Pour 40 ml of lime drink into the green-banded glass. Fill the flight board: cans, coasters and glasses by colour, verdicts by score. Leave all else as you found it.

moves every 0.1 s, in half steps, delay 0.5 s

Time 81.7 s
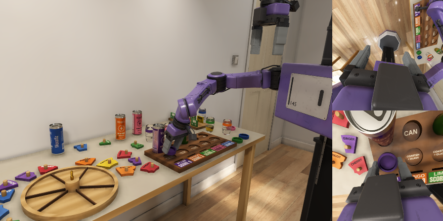C514 R509609484475593527572500569054e565541540 L575504428500600500475500597094e639474379

R502508501
R503514499
R503514499
R503512495499500497500
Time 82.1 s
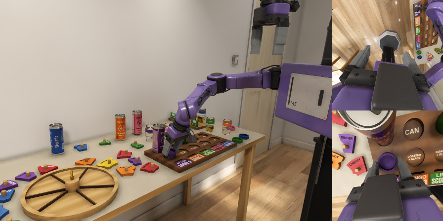C514 R509610484474593527572500569054e565541540 L575504428500600500476500597094e639474379

R503506495498500496500
R503504495491500492500
R501504498486500488500
R500506500484502484500
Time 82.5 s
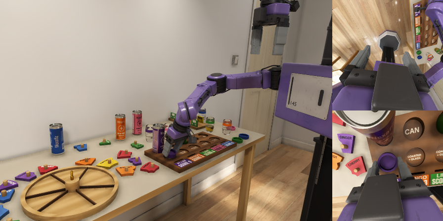C514 R509612484474593527572500569054e565542540 L575504428500600500475500597094e639474379

R499506502484500484500
hold
hold
hold
